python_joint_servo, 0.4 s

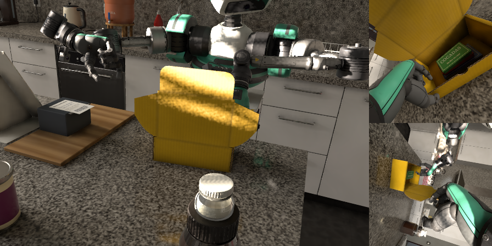R joints 91 49 -61 65 139 -86 -134, 603 -198 224, 57 63 -53, -72 69 5, 25, tips 15 19 124, 15 75 125, 6 44 74, -10 40 66, -21 39 60. L joints 107 50 -97 129 56 -86 89, 458 110 60, 1 2 -100, -99 -13 -1, 24, tips 15 -19 124, 16 -72 125, 6 -44 74, -10 -40 66, -21 -39 59. Torso joints 230. Base. Camera 1342 289 474, -86 -31 -40, -36 93 5
right.servo_j([1.590, 0.854, -1.067, 1.126, 2.426, -1.501, -2.345])
right.gripper.move(0.025)
right.move_thumb(0.015, 0.019, 0.124)
right.move_index(0.015, 0.075, 0.125)
right.move_middle(0.006, 0.044, 0.074)
right.move_ring(-0.010, 0.040, 0.066)
right.move_little(-0.021, 0.039, 0.060)
left.servo_j([1.862, 0.866, -1.695, 2.256, 0.982, -1.494, 1.561])
left.gripper.move(0.024)
left.move_thumb(0.015, -0.019, 0.124)
left.move_index(0.016, -0.072, 0.125)
left.move_middle(0.006, -0.044, 0.074)
left.move_ring(-0.010, -0.040, 0.066)
left.move_little(-0.021, -0.039, 0.059)
torso.move(0.230)
base.move(0.000, 0.000, 0.000)

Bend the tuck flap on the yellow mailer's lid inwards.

right.servo_j([1.591, 0.854, -1.067, 1.125, 2.426, -1.501, -2.345])
right.gripper.move(0.021)
right.move_index(0.015, 0.071, 0.125)
right.move_ring(-0.010, 0.041, 0.066)
right.move_little(-0.021, 0.039, 0.059)
left.servo_j([1.853, 0.926, -1.690, 2.208, 0.986, -1.374, 1.387])
left.gripper.move(0.022)
left.move_thumb(0.015, -0.021, 0.124)
left.move_index(0.015, -0.072, 0.125)
